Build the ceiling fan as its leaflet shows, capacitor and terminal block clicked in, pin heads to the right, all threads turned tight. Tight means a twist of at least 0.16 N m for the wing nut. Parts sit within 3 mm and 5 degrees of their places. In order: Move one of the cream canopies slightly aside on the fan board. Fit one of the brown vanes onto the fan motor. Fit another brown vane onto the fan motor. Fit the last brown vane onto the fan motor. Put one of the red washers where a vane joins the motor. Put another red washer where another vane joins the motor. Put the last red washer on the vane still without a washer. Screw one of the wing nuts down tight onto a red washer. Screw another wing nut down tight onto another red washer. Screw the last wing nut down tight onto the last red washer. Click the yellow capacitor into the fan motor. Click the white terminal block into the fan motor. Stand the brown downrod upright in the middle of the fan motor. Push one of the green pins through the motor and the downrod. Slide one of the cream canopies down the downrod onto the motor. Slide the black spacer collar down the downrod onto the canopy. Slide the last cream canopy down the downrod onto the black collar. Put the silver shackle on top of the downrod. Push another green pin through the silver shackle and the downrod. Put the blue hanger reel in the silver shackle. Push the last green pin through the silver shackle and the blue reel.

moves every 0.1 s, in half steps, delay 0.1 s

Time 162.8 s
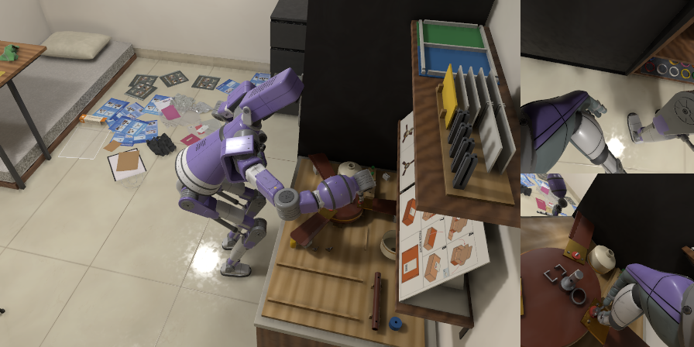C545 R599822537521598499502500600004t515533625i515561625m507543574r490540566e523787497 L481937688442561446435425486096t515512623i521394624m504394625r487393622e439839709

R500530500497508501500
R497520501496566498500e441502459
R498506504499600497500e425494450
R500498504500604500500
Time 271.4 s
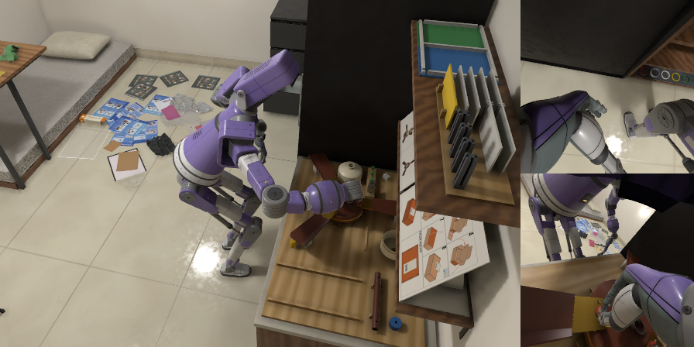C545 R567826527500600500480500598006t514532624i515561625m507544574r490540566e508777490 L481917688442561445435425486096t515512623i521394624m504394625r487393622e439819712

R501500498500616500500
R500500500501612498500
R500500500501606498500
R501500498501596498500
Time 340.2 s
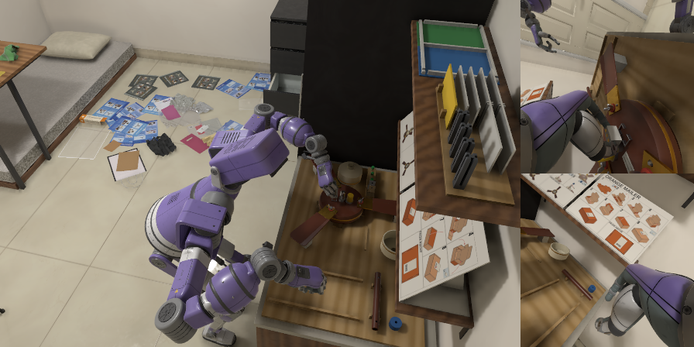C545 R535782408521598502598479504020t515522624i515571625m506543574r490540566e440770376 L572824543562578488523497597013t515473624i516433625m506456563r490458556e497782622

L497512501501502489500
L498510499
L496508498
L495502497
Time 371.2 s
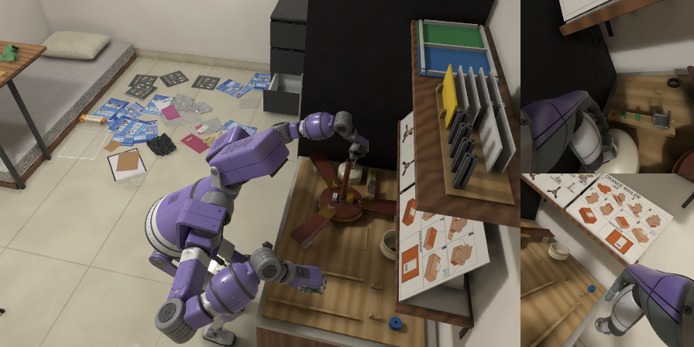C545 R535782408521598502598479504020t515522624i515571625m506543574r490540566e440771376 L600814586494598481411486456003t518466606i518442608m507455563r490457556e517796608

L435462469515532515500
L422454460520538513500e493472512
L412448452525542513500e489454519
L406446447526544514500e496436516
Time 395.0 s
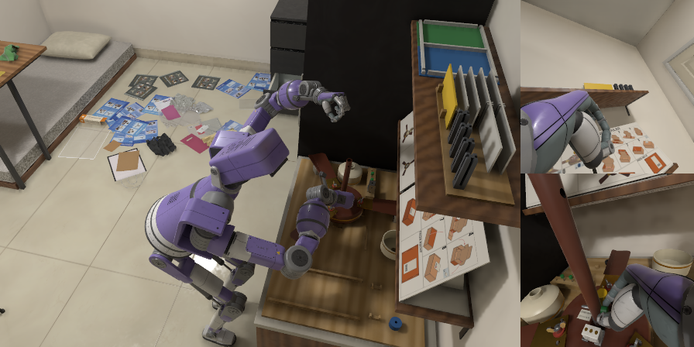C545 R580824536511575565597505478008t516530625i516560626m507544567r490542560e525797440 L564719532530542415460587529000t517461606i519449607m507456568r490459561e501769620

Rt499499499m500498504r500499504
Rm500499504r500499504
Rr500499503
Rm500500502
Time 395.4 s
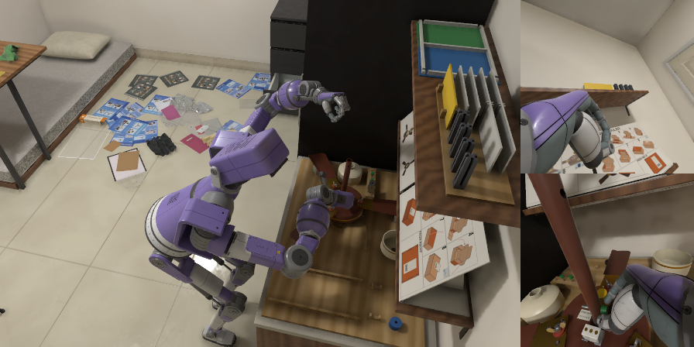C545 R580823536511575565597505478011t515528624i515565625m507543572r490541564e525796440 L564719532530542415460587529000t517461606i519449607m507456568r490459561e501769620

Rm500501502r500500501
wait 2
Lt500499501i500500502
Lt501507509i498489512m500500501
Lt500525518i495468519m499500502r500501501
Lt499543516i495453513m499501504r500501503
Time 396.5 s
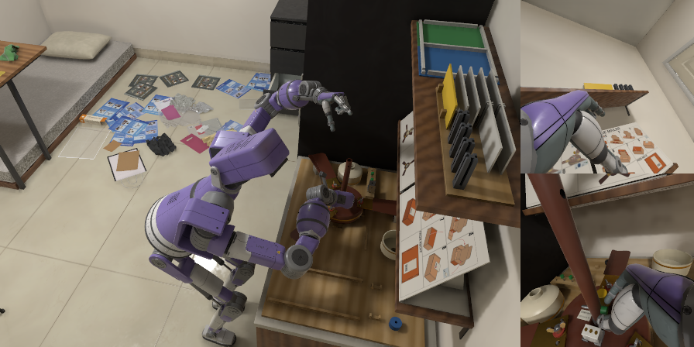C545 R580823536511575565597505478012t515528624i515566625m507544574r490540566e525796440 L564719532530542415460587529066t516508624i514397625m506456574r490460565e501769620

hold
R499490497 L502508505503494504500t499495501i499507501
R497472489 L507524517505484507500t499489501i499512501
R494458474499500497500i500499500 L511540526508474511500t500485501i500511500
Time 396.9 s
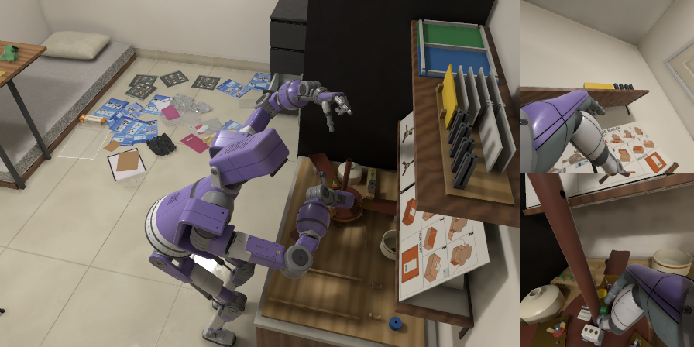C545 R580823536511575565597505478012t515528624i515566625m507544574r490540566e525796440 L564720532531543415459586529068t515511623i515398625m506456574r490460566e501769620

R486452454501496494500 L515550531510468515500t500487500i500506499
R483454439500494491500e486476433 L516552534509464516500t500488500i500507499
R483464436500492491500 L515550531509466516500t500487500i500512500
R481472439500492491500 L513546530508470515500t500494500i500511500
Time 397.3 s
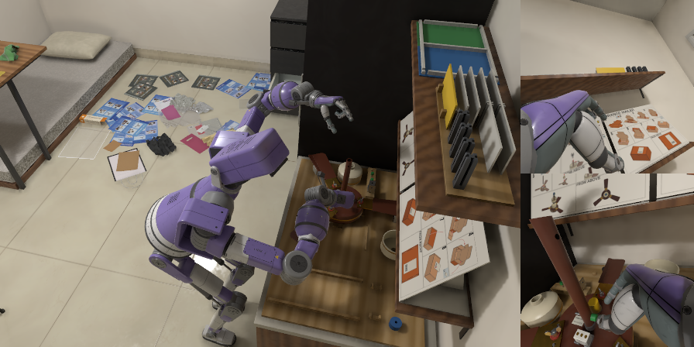C545 R578813527513575565598501480012t515528624i515565625m507544574r490540566e524792430 L567730539544552427444580523045t515494624i515411625m506456574r490460566e492770623

R481474442500492491500 L514546528506470515500t500496500i500505500
R481474442500494491500 L516546529505470516500t500498500i500502500
R483474443500494491500 L516548529502468517500i500501500e488506505
R483476448500494491500e468484446 L516550529502468517500t500492499i501510499m500500499r500500499
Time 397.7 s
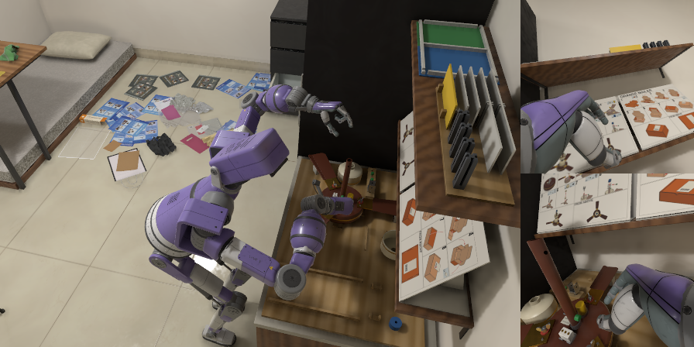C545 R574807514515573566599494485012t515528624i515565625m507544574r490540566e518790416 L571740546552560440431572512032t515486624i515421625m506456574r490460566e486770625

R485476448500494491500 L517552532502468517500t500499500i500501500m500500499r500500501
R483476448500492491500 L515552531499470518500m501500500r500500501
R483476443502492492500 L516550529499470518500m500500501
R484476441503494490500 L515548526499470515500t500501500
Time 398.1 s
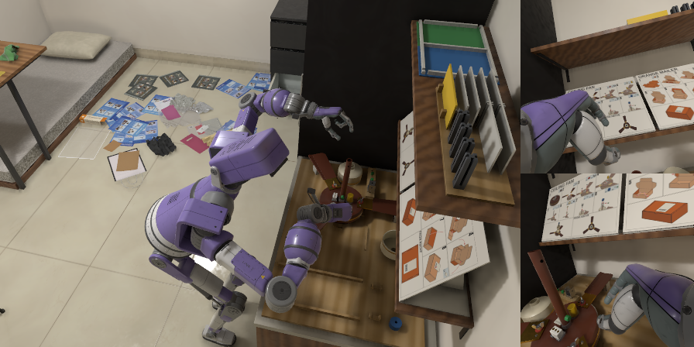C545 R571802503517572567599487490012t515528624i515565625m507544574r490540566e510788404 L574752553557567453422562495028t515483624i515424625m506456574r490460566e484771625

R483476443503494490500 L515550526499470515500r500500499
R482474445502492492500e447478451 L516552529496470516500
R484474446500492491500 L519556533495468518500
R484476446502494492500 L517556532493468517500
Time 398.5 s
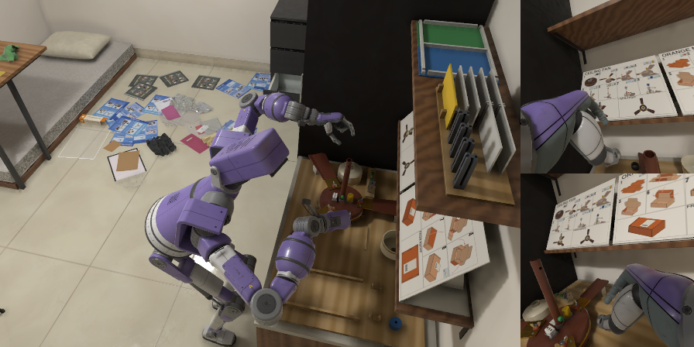C545 R567796490518570570598480494012t515528624i515565625m507544574r490540566e499785393 L578763560558573464419552475029t515484624i515423625m506456575r490460566e485771625

R484478446502494492500 L518556530492468514500
R484476446502494492500 L516554529492470514500
R484474446503494490500 L516550529492472514500
R482474440503492490500 L518554530491470513500
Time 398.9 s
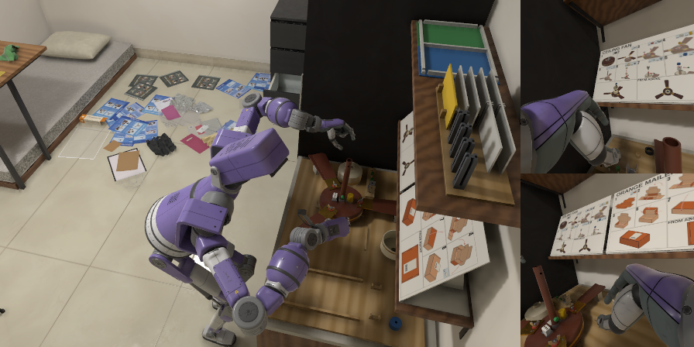C545 R564791479520567571596474498011t515528624i515565625m507544574r490540566e487782385 L581775567557578473421541454029t515484624i515423625m506456575r490460566e488771625

R482474440505492491500 L517558532489468512500
R483474443505494491500 L517562532489468512500
R484476446502494492500 L519562533487468511500
R485478448502494492500 L522572539483462511500
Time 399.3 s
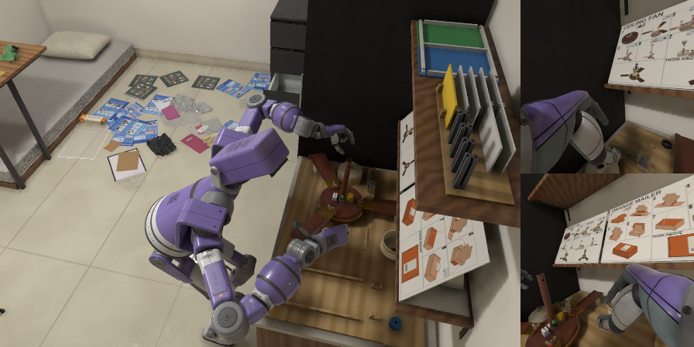C545 R560785466521564574594467502011t515528624i515565625m507544574r490540566e474779379 L585787574555581479431529434029t515484624i515423625m506456575r490460566e492772624

R485476448504492493500 L526588548478454511500
R483476443505492491500 L526598553476450510500
R482474438505492491500 L525596550477450508500
R482476440505494491500 L521580541479458505500
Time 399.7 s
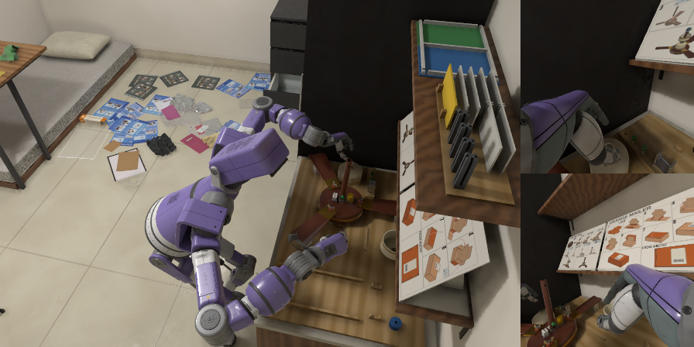C545 R557780454521561577592461506011t515528624i515565625m507544574r490540566e463778377 L590806584555582484455512412029t515484624i515422625m506456575r490460566e497774622

R486478451504494493500 L515560531485470503500
R490486472503494495500 L508534518492482502500
R495494488 L505514507
hold
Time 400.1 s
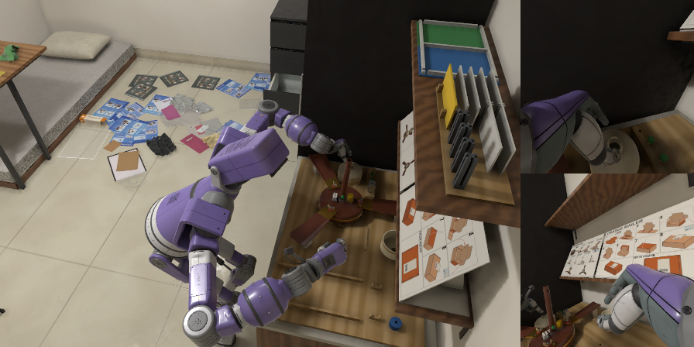C545 R554775444521557579589456508011t515528624i515565625m507544574r490540566e456778376 L593819592556582487477501403029t515484624i515422625m506456575r490460566e502777620

hold
hold
hold
L504514497498500499500
L508530498
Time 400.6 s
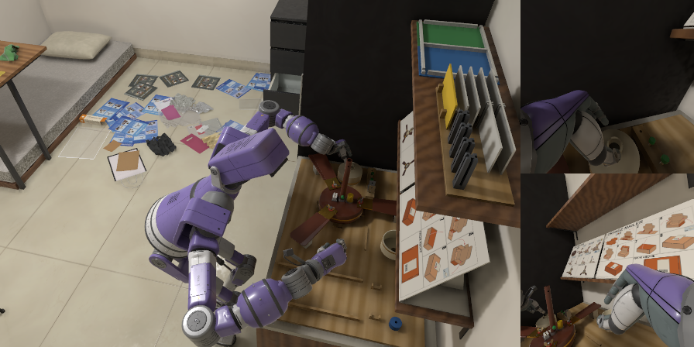C545 R554775443521557580589456509011t515528624i515565625m507544574r490540566e456778376 L594820592556582487477500403029t515484624i515422625m506456575r490460566e502778620

L511536497
L511534497
L509528496
L505522498
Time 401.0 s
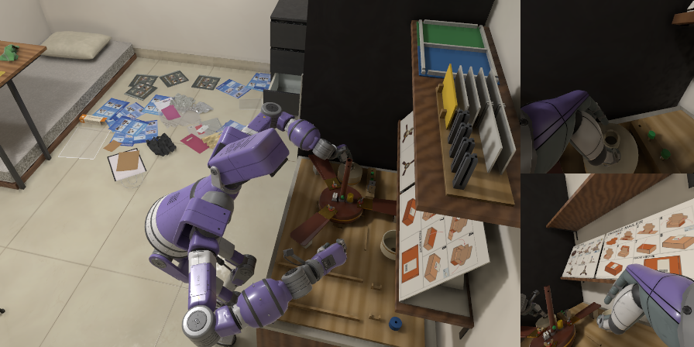C545 R554775444521557580589456509011t515528624i515565625m507544574r490540566e456778376 L596827591556582487477500403029t515484624i515422625m506456575r490460566e504780619

L503512499
hold
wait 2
Lt500495500i500505500
hold
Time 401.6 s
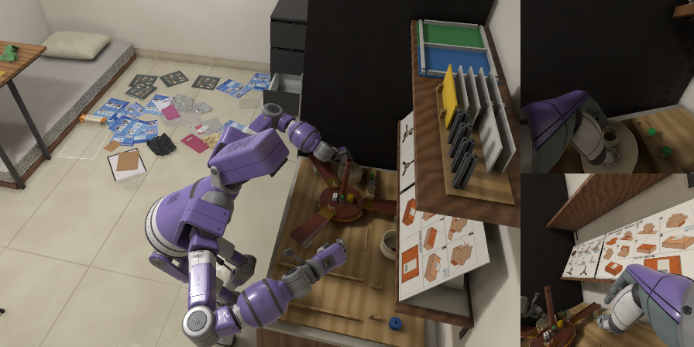C545 R554775444521557580589456509011t515528624i515565625m507544574r490540566e456778376 L596829591556582487477500403029t515484624i515422625m506456575r490460566e505781618

Lt500495500i500505500
Lt500496500i500505500
Lt500496500i500505500
Lt500496500i500505500
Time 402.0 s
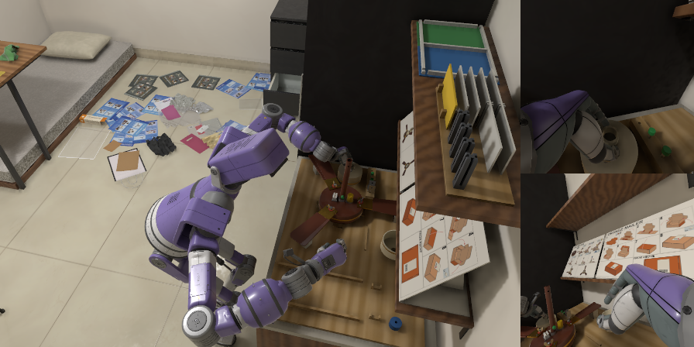C545 R554775444521557580589456509011t515528624i515565625m507544574r490540566e456778376 L596829591556582487477500403021t515479624i515428625m506456575r490460566e505781618

Lt500496500i500505500
L500502500t500496500i500506500
Lt500498499i500504499
Lt501492498i501509497m500500498r500500499
Lt501487497i502513496m500500497r500500497
Lt501485496i502514496m500500497
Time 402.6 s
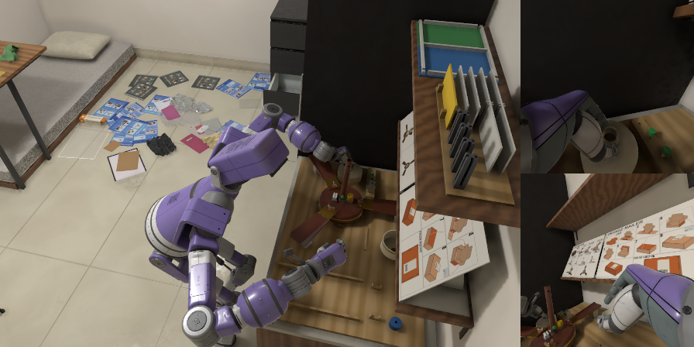C545 R554775444521557580589456509011t515528624i515565625m507544574r490540566e456778376 L596829591556582487477500403016t515476624i515433625m506456574r490460565e505781618

Lm500500497r500500497
Li501514496m500500497r500500497
Lm500500497
Lm500500497r500500497
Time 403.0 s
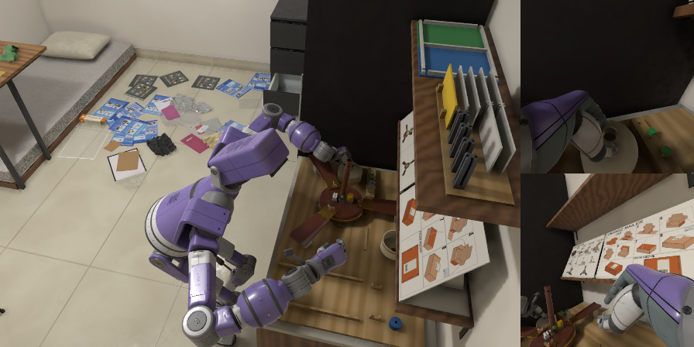C545 R554775444521557580589456509011t515528624i515565625m507544574r490540566e456778376 L596829591556582487477500403015t515475624i516433625m506456570r490460561e505781618

hold
L497490501t501486497m500500497r500499497
L492468502
L493438496500504500500t501488497i502512497m500500497r500499498
L500412488500508500500t501493499i502507499m500500497r500499499
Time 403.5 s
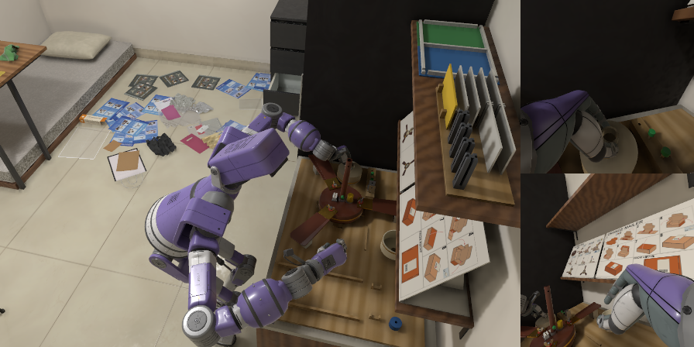C545 R554775444521557580589456509011t515528624i515565625m507544574r490540566e456778376 L596826591556582487477500403015t515475624i515433625m506456566r490459558e504780619

L507394479500512500500t500494499i501506499m500499498r500499499
L513390473500516500500m500499500r500499500
L512388470500516500500t501493498i501508498
L512386470500518500500t501491498i501510498e527478488
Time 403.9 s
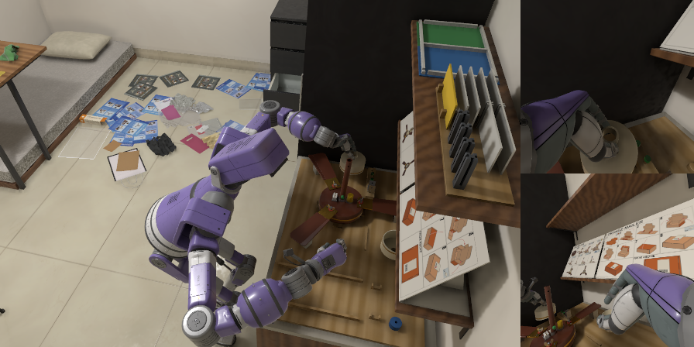C545 R554775444521557580589456509011t515528624i515565625m507544574r490540566e456778376 L597805587554582482469500405016t515475624i515432625m506455563r490458556e505777619

L511388467500518500500t501489498i501511497
L509386466498520499500t501488498i501512497m500500499r500499499
L508390464500520500500t501486497i502513496
L507392463500522500500i502514496
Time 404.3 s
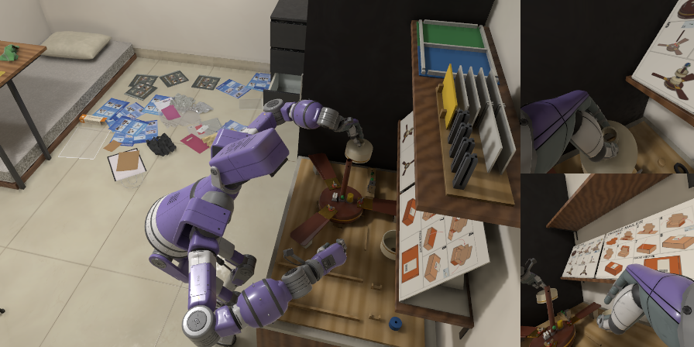C545 R554775444521557580589456509011t515528624i515565625m507544574r490540566e456778376 L599780579551582474456499410016t515475624i515433625m506455564r490457556e512772615

L504392459500524500500
L500392454501526498500
L494398449499532497500e533456465
L489402441498538499500e528454465
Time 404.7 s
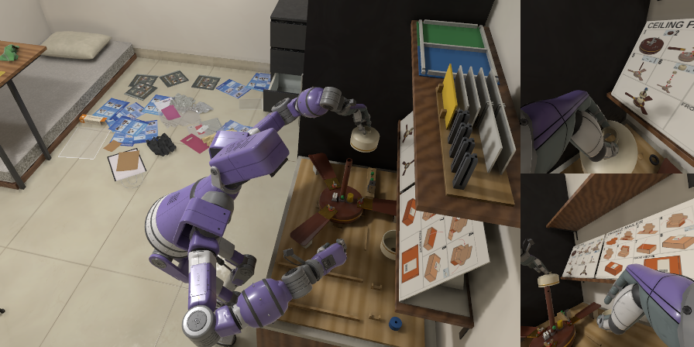C545 R554775444521557580589456509011t515528624i515565625m507544574r490540566e456778376 L599757570546582466441500419016t515475624i515433625m506455563r490456556e522766608

L480420441500540500500e520464472
L472450442500538500500
L467482448498536499500
L463506450498534499500
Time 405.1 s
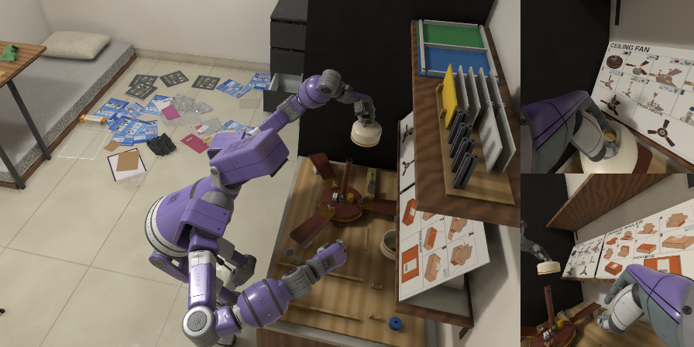C545 R554775443521557580589456509011t515528624i515565625m507544574r490540566e456778376 L595740557534582454421499439016t515475624i515433625m506455563r490456556e526758602

L459530455500532500500
L453552456500534500500t501487497i502512497
L457556465500528500500t501486496i502513496
L468544476500520500500
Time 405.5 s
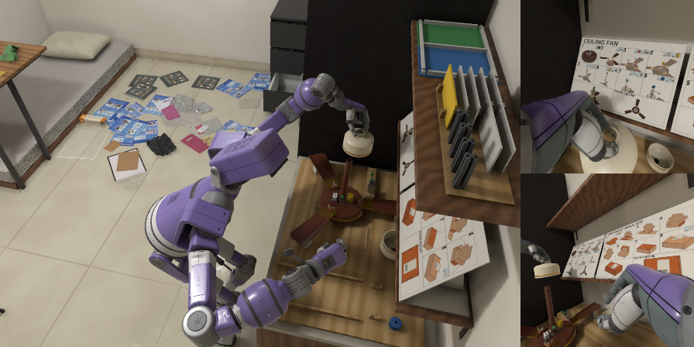C545 R554775443521557580589456509011t515528624i515565625m507544574r490540566e456778376 L586746546522582447408500461016t515475624i515433625m506455563r490456556e524763605

L481528485499512502500
L492512493t501488497i502512497
L498504499500502500500t500493499i501507499
Lt500494499i501506499m500500501r500501501
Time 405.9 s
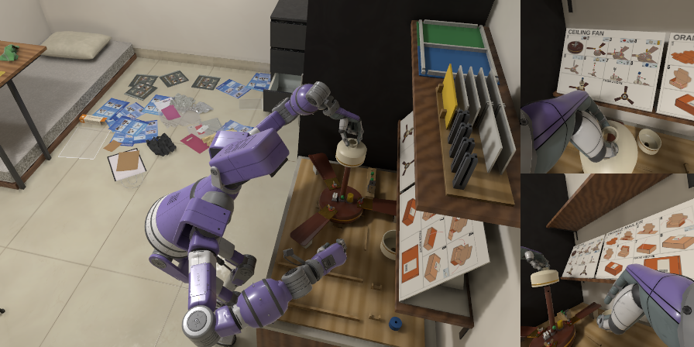C545 R554775444521557580589456509011t515528624i515565625m507544574r490540566e456778376 L581752542517582445404500470015t515475624i515433625m506455563r490456556e521766608

hold
L501508498504500502500m500500502
L502526496513500505500r500500501
L503540495521500507500e509498491
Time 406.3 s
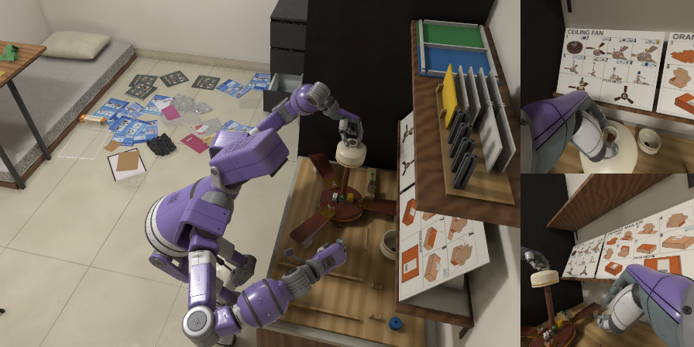C545 R554775444521557580589456509011t515528624i515565625m507544574r490540566e456778376 L581753542516582446404500471016t515475624i515432625m506455564r490457557e521766608

L502548492524500506500e509498491
L502548492526500507500e514498487
L503550490526500507500
R500500500 L502542492522500505500
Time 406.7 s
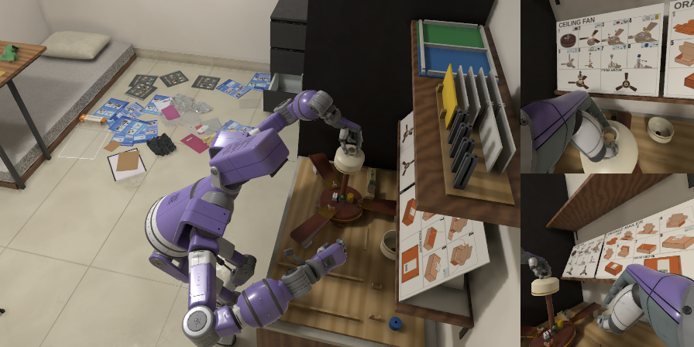C545 R554775444521557579589456509011t515528624i515565625m507544574r490540566e456778376 L581763542512591461404500471016t515475624i515432625m506455565r490457557e524766606

L500530496514500503500
L498520499
L500510504
L498504508
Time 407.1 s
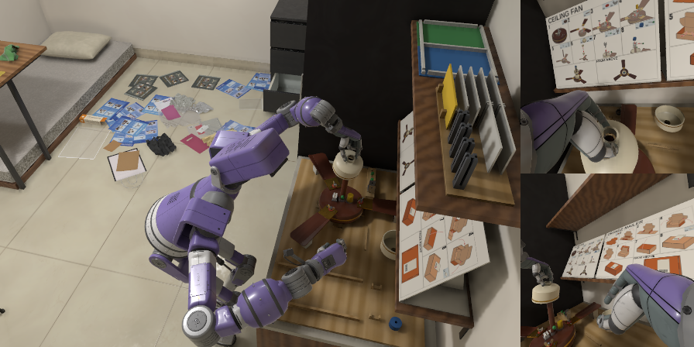C545 R554775444521557580589456509011t515528624i515565625m507544574r490540566e456778376 L581770541509595471404500471016t515475624i515432625m506455565r490457557e525767604

L498502508496500500500
L498502508490500497500
L498502508482500495500
L497504505476500494500
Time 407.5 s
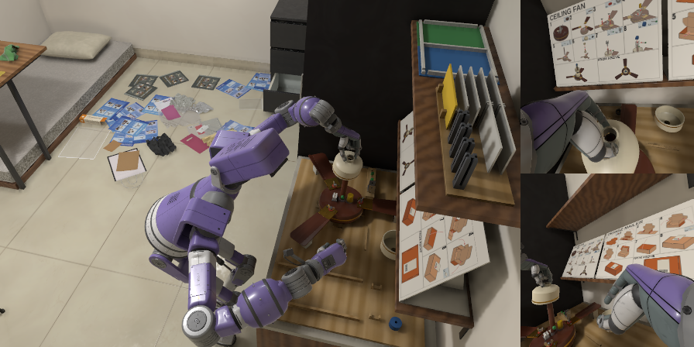C545 R554775443521557580589456509011t515528624i515565625m507544574r490540566e456778376 L581771542510594468404500471016t515475624i515432625m506455565r490457557e523768607

L497506505474500493500
L499506506477500492500
L499506506479500493500
L499508502484500496500
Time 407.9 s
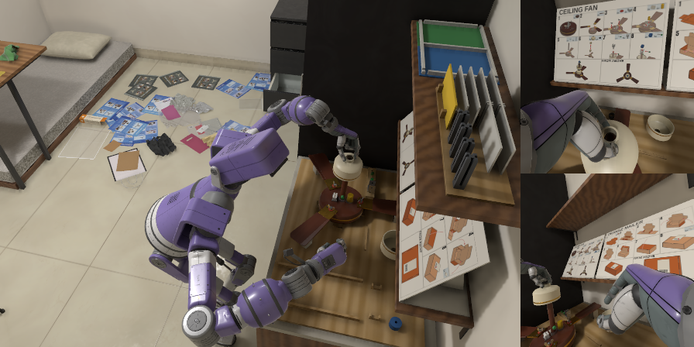C545 R554775444521557580589456509011t515528624i515565625m507544574r490540566e456778376 L581772543515586452404500471016t515475624i515432625m506455565r490457557e515771613

L500510500489500499500
L501510498494500499500
hold
hold
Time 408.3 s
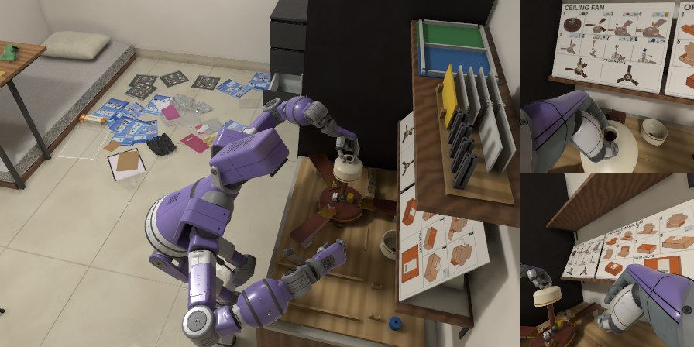C545 R554775444521557580589456509011t515528624i515565625m507544574r490540566e456778376 L581774543517582445404500471016t515475624i515432625m506455565r490457557e510772616

hold
L500520500
L501544498
L500566500
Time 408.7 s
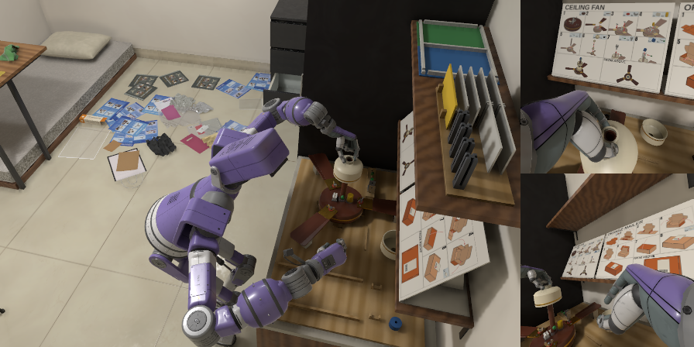C545 R554775444521557580589456509011t515528624i515565625m507544574r490540566e456778376 L581776543517581445404500471016t515475624i515432625m506455565r490457557e509773617

L500580500
L498586499
L500588500
L500586500
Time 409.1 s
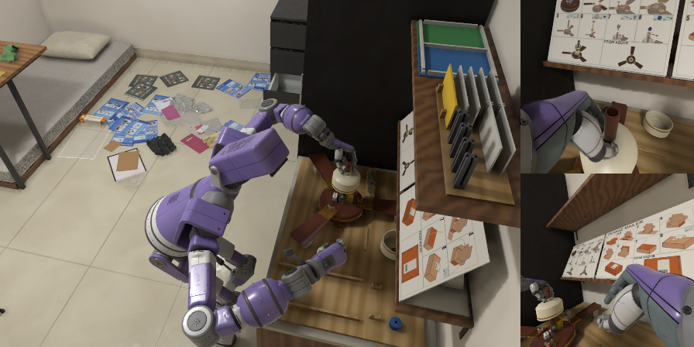C545 R554775444521557580589456509011t515528624i515565625m507544574r490540566e456778376 L581792542517581445404500471016t515475624i515432625m506455565r490457557e504775619

L500582500
L500570500
L500550500
L500532500
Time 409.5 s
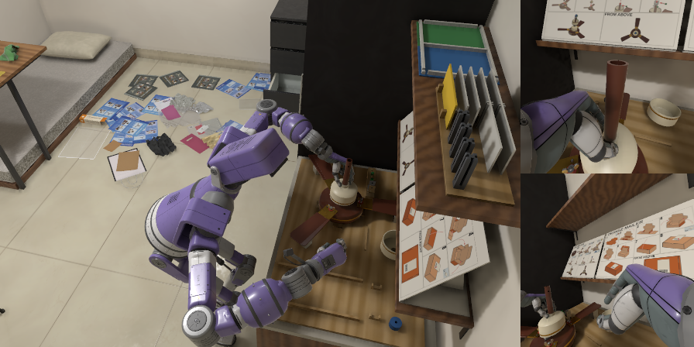C545 R554775444521557580589456509011t515528624i515565625m507544574r490540566e456778376 L581809542517581444404500471016t515475624i515432625m506455565r490457557e501777621

L500520500t501494499
hold
hold
hold
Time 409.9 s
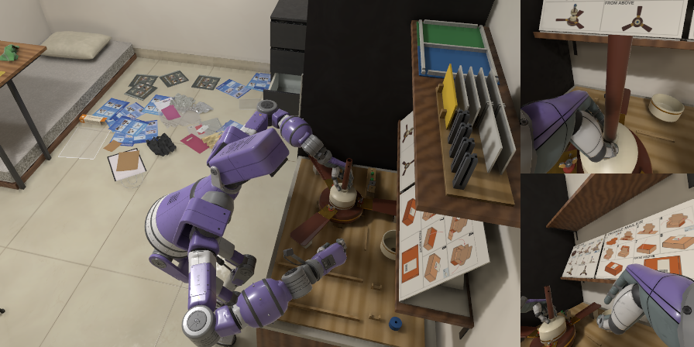C545 R554775444521557580589456509011t515528624i515565625m507544574r490540566e456778376 L581814542517581444404500471016t515475624i515432625m506455565r490457557e501777621

Lt500497499i500503499
Lt500499500i500500501
Lt500501500i500499500
Lt500502500i500499500
Lt500503500i500498499
Lt500503500i500497500
Lt500504500i500494500m500501503r500501503
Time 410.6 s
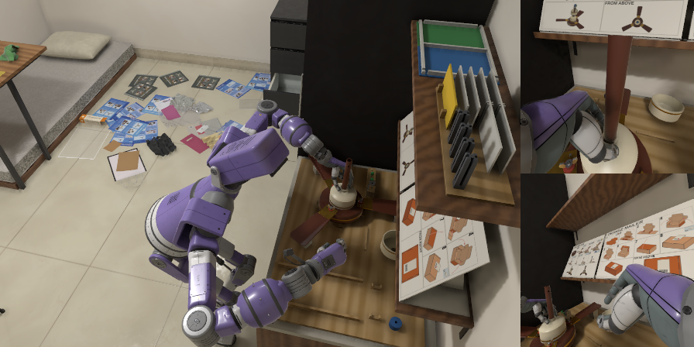C545 R554775444521557580589456509011t515528624i515565625m507544574r490540566e456778376 L581814542517581444404500471020t515478624i515430625m506455565r490457557e501777621

Lm500501505r500501505
Lm500500506r500501505
Lm500500506r500501505
Lr500501504
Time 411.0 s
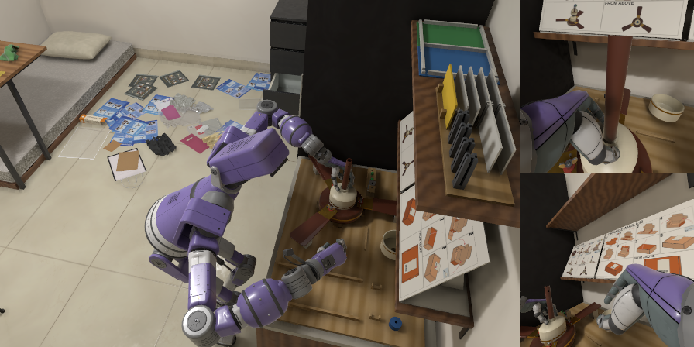C545 R554775444521557580589456509011t515528624i515565625m507544574r490540566e456778376 L581814542517581444404500471026t515481624i515425625m506456571r490459562e501777621

hold
Lm500500501
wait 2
L496492516
L490482531
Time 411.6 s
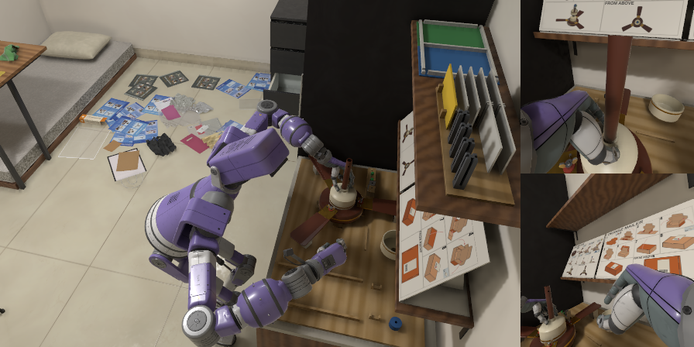C545 R554775444521557580589456509011t515528624i515565625m507544574r490540566e456778376 L581814542517581444404500471026t515482624i515424625m506456574r490459566e501777621

L487472541
L484466542
L485460540
L485456535
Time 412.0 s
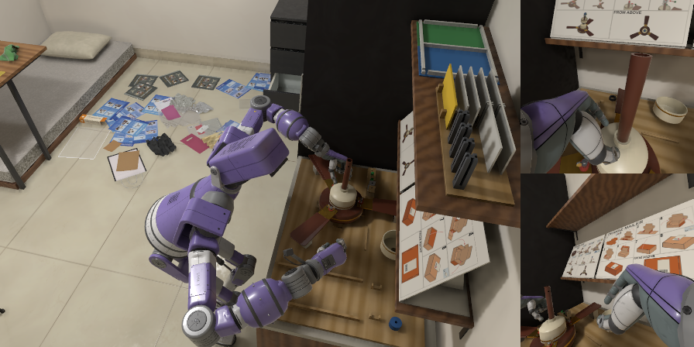C545 R554775444521557580589456509011t515528624i515565625m507544574r490540566e456778376 L578809550517581445404500471026t515482624i515424625m506456574r490459566e493772623

L485456535e464486508
L485456533e464492508
L485456533
L486458534
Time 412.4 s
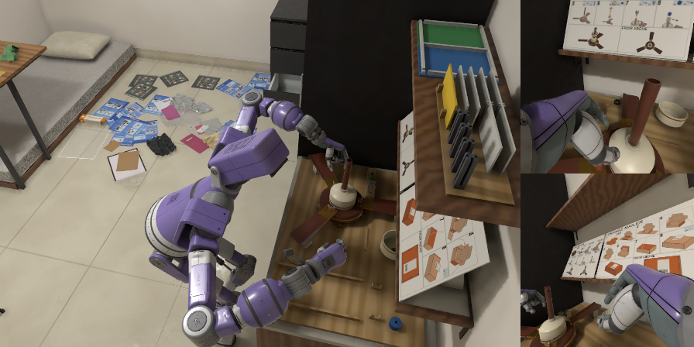C545 R554775444521557580589456509011t515528624i515565625m507544574r490540566e456778376 L575799558517581444404500471026t515482624i515424625m506456574r490459566e484769625

L486456534
L486456534
L485454535
L485456535
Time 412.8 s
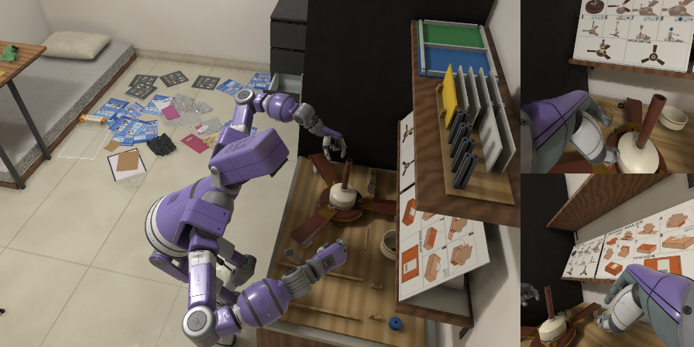C545 R554775444521557580589456509011t515528624i515565625m507544574r490540566e456778376 L572789565517581444404500471026t515482624i515424625m506456574r490459566e478766626

L486460529
L489470524
L495482513
hold
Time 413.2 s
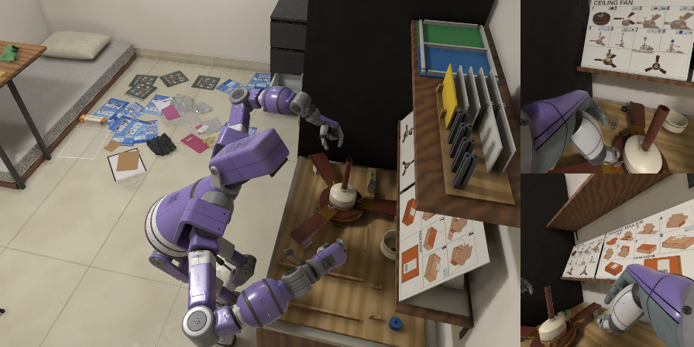C545 R554775444521557580589456509011t515528624i515565625m507544574r490540566e456778376 L569781571517581444404500471026t515482624i515424625m506456574r490459566e473765626

L500500500
hold
hold
R500508500e500512500 L502508501
R503520499e504532500 L502520501e496500498
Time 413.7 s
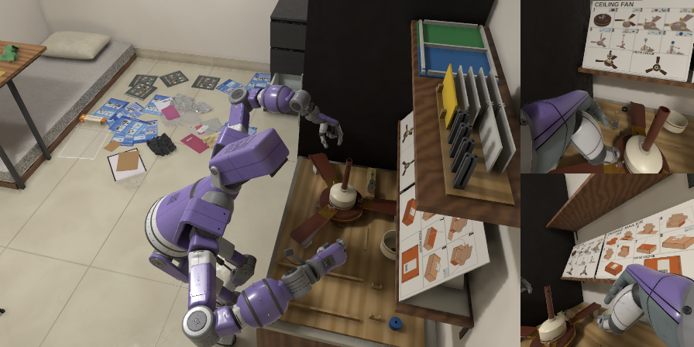C545 R554775444521557580589456509011t515528624i515565625m507544574r490540566e456778376 L568780572517581444404500471026t515482624i515424625m506456574r490459566e473765626

R503534499499500502500e506546501 L501532498501500503500e491498495
R501544498e504554500 L501542498e489504494
R500552500e503560499 L500552500e488512493
R501552503e503558499 L502550501e488516493
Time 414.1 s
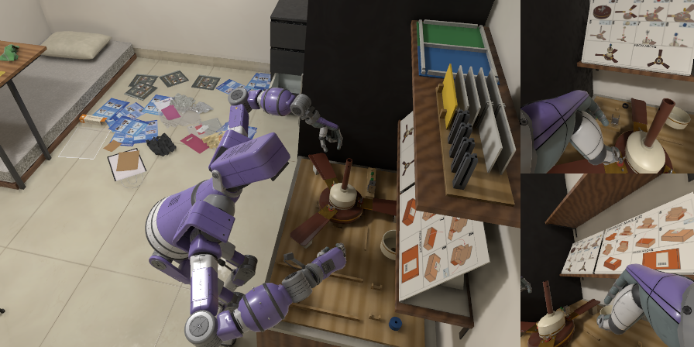C545 R554782443520558579590456509011t515528624i515565625m507544574r490540566e457787376 L569787572516582445404499471026t515482624i515424625m506456574r490459566e472765625

R501544503e504556500 L500544500e492522493
R500540500e503552499 L500542500e494524494
R501542498e503548499 L500542500e494522494
R501540498e503546499 L501540498e495522493
